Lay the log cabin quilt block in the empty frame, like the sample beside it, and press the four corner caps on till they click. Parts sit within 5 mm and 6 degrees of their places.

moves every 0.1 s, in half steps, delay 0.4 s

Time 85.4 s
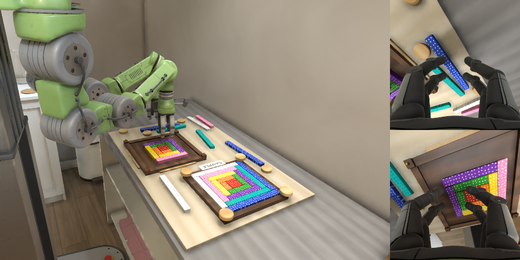C525 R476625518500600500524500403042t518471647i518529647m482529647r482471647e444577449 L459626566500600500509500600034t518525647i518475647m482476646r482525647e404584515

hold
hold
hold
hold
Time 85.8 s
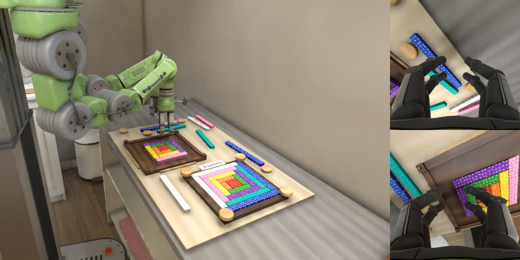C525 R475625525500600500517500402042t518471647i518529647m482529647r482471647e439577458 L461626574500600500515500599034t518525647i518475647m482476646r482525647e404584526

R498500503
hold
hold
hold
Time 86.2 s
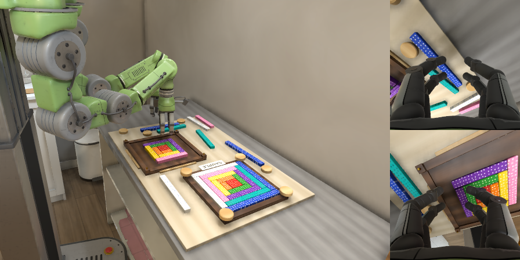C525 R476625525500600500517500401042t518471647i518529647m482529647r482471647e438577459 L462626573500600500516500599034t518525647i518475647m482476646r482525647e404584527

hold
hold
R513498492500510500500t500503500i500497500m500497500r500503500 L517498504500508500500
R529498485500524500500t500504499i500496499m500495499r500504499 L541498515500520500500
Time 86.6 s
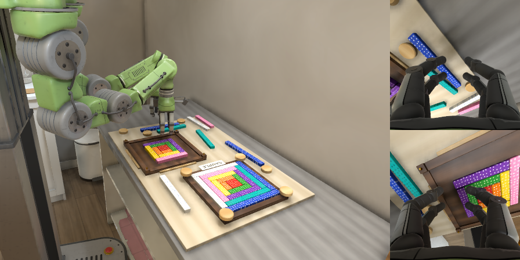C525 R475625526500600500517500401042t518471647i518529647m482529647r482471647e438577459 L462626574500600500516500599034t518525647i518475647m482476646r482525647e404584527

R556500473500546500500t500508498i500490498m500490498r500510498 L579500528500538500500
R580500459500564500500t500502499i500498499m500498499r500502499 L611500539500552500500
R595500450500576500500t500505499i500493499m500494499r500506499 L632498547501562498500
R599498448500580500500t500498501i500503501m500503501r500497501 L638496548501564498500
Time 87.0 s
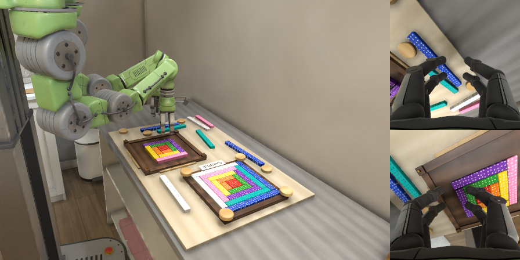C525 R477625524500600500512500401039t518472647i518528647m482528647r482473647e439577459 L464626575500600500520500598034t518525647i518475647m482476646r482525647e405584528

R595498450500578500500 L633496545502562497500
R591498452500576500500 L624498544502560497500
R590498451499576497500 L603512537502552497500
R592498451499576497500 L582528528501540496500
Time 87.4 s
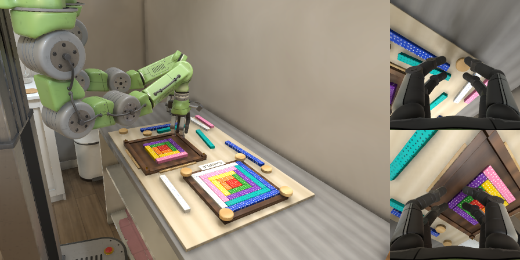C525 R491625518500600500474500403029t518477646i518522646m482522646r482478645e445578458 L483627582499600499549501587034t518525647i518475647m482476646r482525647e422579539

R581500457498566499500 L549540516501524496500
R560500468500550500500 L522538507
R533502479501530498500 L503526499502502497500
R512500489501514498500
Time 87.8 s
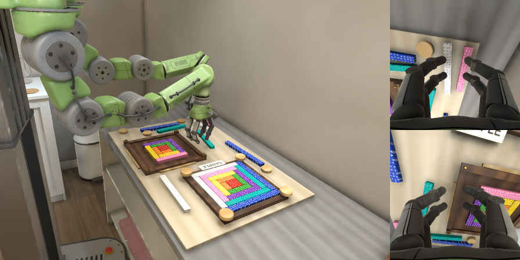C525 R513625507500600500423500437033t518475647i518525646m482524647r482475646e455578456 L511629592498600499582502557034t518525647i518475647m482476646r482525647e444566550

R501500496
hold
hold
hold
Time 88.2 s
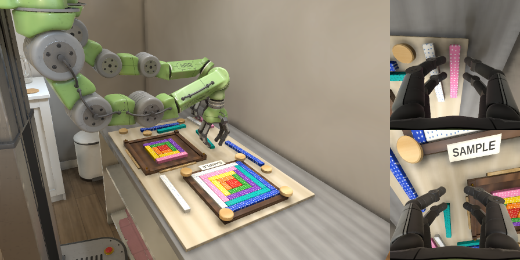C525 R524626502500600500407500464033t518475647i518525646m482525647r482475646e463576455 L516635594500600499586501551034t518525647i518475647m482476646r482525647e450564553

hold
R498498496
hold
L496496495
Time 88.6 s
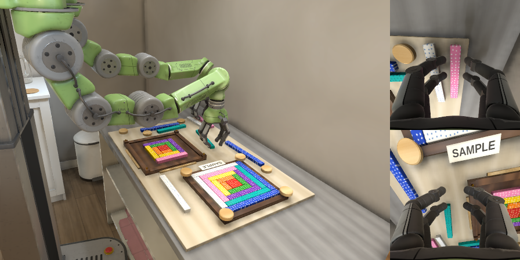C525 R525626502500600500406500465033t518475647i518525646m482525647r482475646e464577455 L516635594500600500586500551034t518525647i518475647m482476646r482525647e450564553

hold
hold
L498510496t500498500i500501500m500501500r500499500
L498520496t500495500i500505500m500505500r500493500
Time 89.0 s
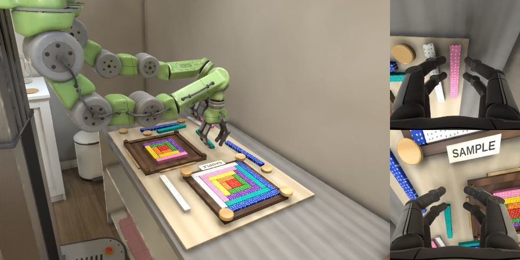C525 R525626502500600500407500464033t518475647i518525646m482525647r482475646e463577455 L516635594500600500586500551034t518525647i518475647m482476646r482525647e450565553

L496516495t500495500
Lt500495500i500505500m500505500r500495500
L498498496502500501500t500495500i500505500m500505500r500495500
Lt500496500i500505500m500505500
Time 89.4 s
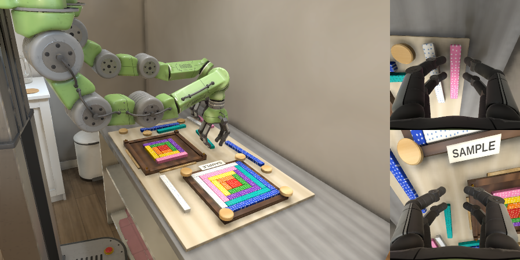C525 R525626501500600500407500464033t518475647i518525646m482525647r482475646e463577455 L516637593500600500586500551032t518524647i518476647m482476646r482524647e450565553

Lt500496498i500505498m500505498r500495498
L497494498t500493497i500511496m500511496r500489496
L497478498t500489495i500516493m500516493r500483493
L494460494
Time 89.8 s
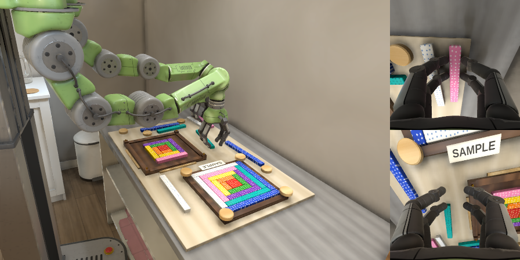C525 R525626502500600500407500464033t518475647i518525646m482525647r482475646e463577455 L516638593500600500586500551020t518517647i518481647m482482647r482518647e450566553

L486450481501500498500m500515494
L474452464
L456470435502500497500e450552453
L441486411503500495500
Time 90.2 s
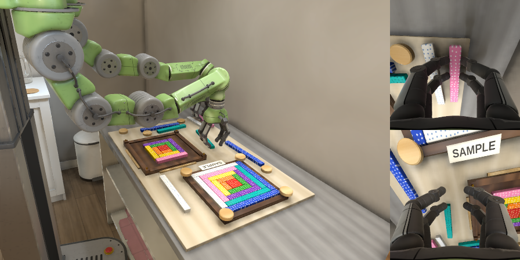C525 R525626502500600500407500464033t518475647i518525646m482525647r482475646e463577455 L516636593499600500586500551017t518516646i518483646m482484646r482516646e450565553

L427500392503502495500
L421498381502502494500
L417500376502500494500
L418500374503500495500
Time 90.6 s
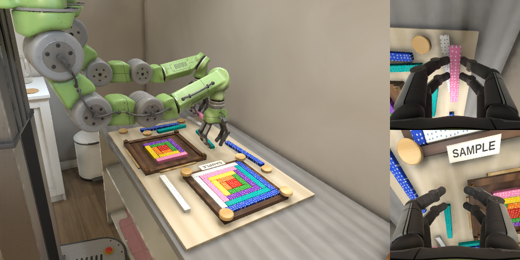C525 R525626502500600500407500464033t518475647i518525646m482525647r482475646e463577455 L510628584502600502586497551016t518516646i518483646m482484646r482516646e443570547

L420502375503500495500e398530433
L420502375503500495500e395524441
L418502377503500495500e393520451
L417502378503502495500e393516463
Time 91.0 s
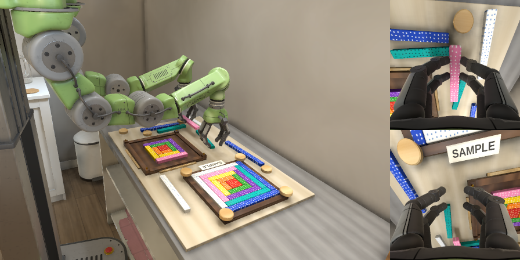C525 R525626501500600500407500464033t518475647i518525646m482525647r482475646e464576455 L496628564507600504586491550016t518516646i518483646m482484646r482516646e423583530

L417502376502502494500
L417502376502500494500
L419504379502500494500
L421504383503500495500
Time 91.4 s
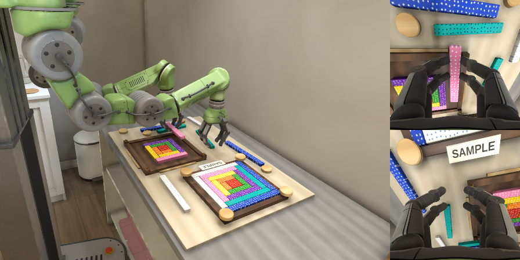C525 R525626501500600500407500464033t518475647i518525646m482525647r482475646e464576456 L478628536513599509585484550016t518516646i518483646m482484646r482516646e401589518

L434510401503500495500
L449516425501500496500
L471520457
L487520480
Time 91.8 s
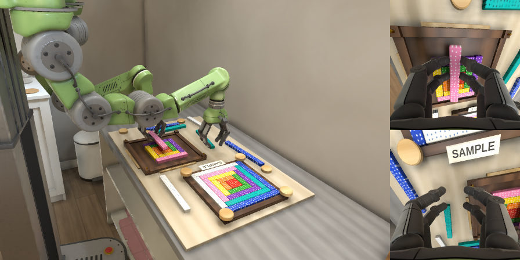C525 R524626501500600500407500464033t518475647i518525646m482525647r482475646e464576456 L462628512519598511584478549016t518516646i518483646m482484646r482516646e380591515

L497512493
hold
hold
hold
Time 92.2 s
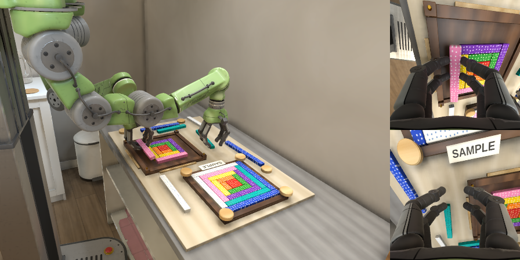C525 R525626501500600500407500464033t518475647i518525646m482525647r482475646e464576456 L454631499521597512584475549016t518516646i518483646m482484646r482516646e373593521

hold
L498500499
L500502500
hold
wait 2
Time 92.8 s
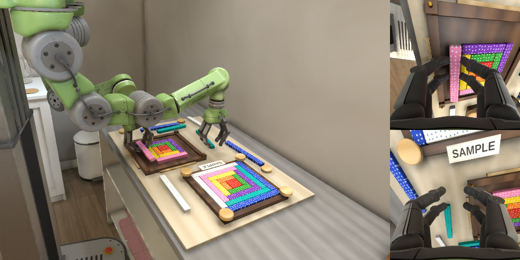C525 R525626501500600500407500464033t518475647i518525646m482525647r482475646e464576456 L453632499521597512584476549016t518516646i518483646m482484646r482516646e373594521

L500506500503502499500t500494498i500509497m500509497r500490496
L502512501t500499500i500502500m500502500r500498500
L503512502t500501500i500499500m500499500r500501500
L505508503t500501500i500499500m500499500r500501500
Lt500502499i500498499m500498499r500502499
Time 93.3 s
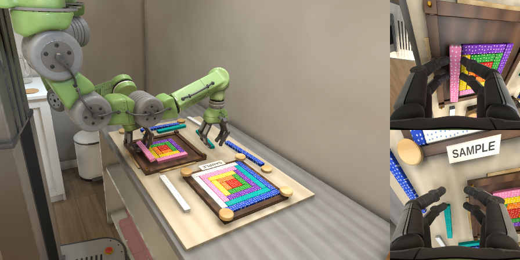C525 R525626501500600500407500464033t518475647i518525646m482525647r482475646e464576456 L454632499521597512584476549016t518516646i518483646m482484646r482516646e373594521

L500500500t500503500i500498500m500498500r500503500
L498488499t500506500i500494500m500494500r500508501
L500476500500498500500r500508501
L510468507496490499500t500504500r500505500
